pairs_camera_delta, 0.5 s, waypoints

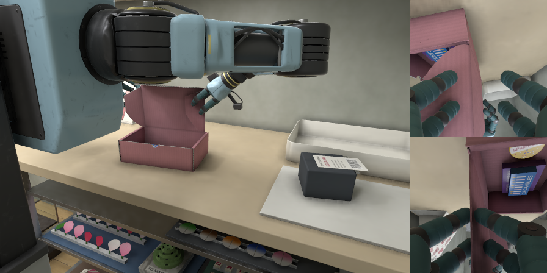R -21 -97 920, -66 52 54, -42 34 -84, 0, tips 18 -13 130, 19 3 129, -19 12 126, -19 -9 129. L -255 -133 997, 70 71 6, 38 -45 81, 43, tips 19 30 131, 19 -29 131, -19 -29 131, -19 29 131. Base. Camera 1223, 1 -95 -33

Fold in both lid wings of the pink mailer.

R: position x=+1 y=+1 z=+0 thumb thumb_x=+0 thumb_y=+8 thumb_z=-2 index index_x=+0 index_y=-10 index_z=-6 middle middle_x=+0 middle_y=-5 middle_z=-1 ring ring_x=+0 ring_y=+10 ring_z=-5 | L: position x=+27 y=+5 z=-13 rotation rx=+0.0 ry=+0.0 rz=+0.0 grip=+1 thumb thumb_x=+0 thumb_y=+0 thumb_z=+0 index index_x=+0 index_y=-1 index_z=+0 middle middle_x=+0 middle_y=+0 middle_z=+0 ring ring_x=+0 ring_y=+0 ring_z=+0 | base forward=+0 left=+0 turn_left=+0.0
